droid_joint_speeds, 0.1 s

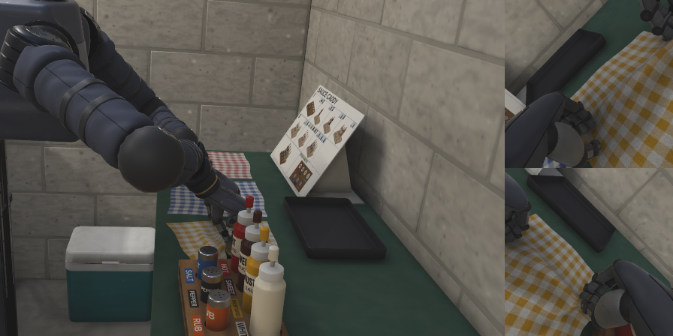R joints 69 50 -105 126 20 -67 87, 442 -143 58, 3 0 -100, 99 17 3, 0, tips 15 45 122, 22 56 125, 4 55 124, -13 51 122, -28 53 110. L joints 38 31 -76 115 8 -79 69, 445 42 15, 3 -1 -100, -98 18 -3, 17, tips 15 -32 124, 21 -65 125, 4 -63 125, -13 -63 122, -28 -66 109. Torso joints 788. Base. Camera 300 -1231 605, 15 93 -33, 99 -13 9

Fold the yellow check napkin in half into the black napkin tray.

[0.00, 0.00, 0.00, 0.00, 0.00, 0.00, 0.00, 1.00, 0.000, 0.000, 0.000, 0.000, 0.000, 0.000, 0.000, 0.000, 0.000, 0.000, 0.000, 0.000, 0.000, 0.000, 0.000, 0.00, 0.00, 0.00, 0.00, 0.00, 0.00, 0.00, 0.89, 0.010, -0.076, -0.020, 0.000, 0.012, -0.010, 0.000, 0.010, -0.010, 0.000, 0.030, 0.000, 0.000, 0.030, 0.000, 0.000, 0.000, 0.000, 0.00]
